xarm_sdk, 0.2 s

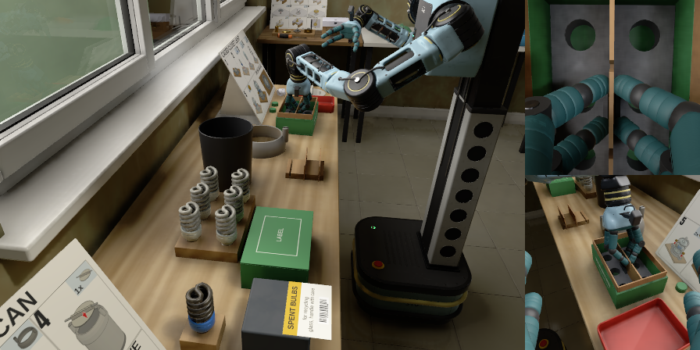R 356 -246 1019, 40 86 -30, 91 -43 0, 112, tips 19 -66 131, 19 66 131, -19 66 131, -19 -66 131. L 490 -36 825, -1 -34 -94, -100 7 -1, 0, tips 19 7 131, 19 -9 131, -19 -9 131, -19 7 131. Base. Camera 402 1391 1373, 13 -85 -51, -99 -15 0
right.set_servo_cartesian([356.3, -245.8, 1019.1, -180.0, -72.3, 64.8])
right.set_gripper_position(850)
right.move_thumb(18.6, -65.9, 131.1)
right.move_index(18.6, 65.8, 131.2)
right.move_middle(-18.6, 65.8, 131.2)
right.move_ring(-18.6, -65.8, 131.2)
left.set_servo_cartesian([489.7, -36.5, 825.2, -179.4, -19.9, -94.0])
left.set_gripper_position(0)
left.move_thumb(18.6, 7.3, 130.6)
left.move_index(18.6, -9.0, 130.6)
left.move_middle(-18.6, -8.9, 130.9)
left.move_ring(-18.6, 7.3, 131.1)
base.move(0.0, 0.0, 0.0)

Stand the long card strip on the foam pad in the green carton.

right.set_servo_cartesian([356.5, -246.0, 1019.1, -180.0, -72.2, 64.8])
right.move_thumb(18.6, -65.8, 131.2)
right.move_index(18.6, 65.7, 131.2)
right.move_middle(-18.6, 65.7, 131.2)
right.move_ring(-18.6, -65.7, 131.2)
left.set_servo_cartesian([489.8, -36.5, 824.4, -179.4, -20.0, -93.9])
left.set_gripper_position(72)
left.move_thumb(18.6, 13.3, 130.6)
left.move_index(18.6, -14.9, 130.6)
left.move_middle(-18.6, -14.8, 130.9)
left.move_ring(-18.6, 13.8, 131.0)
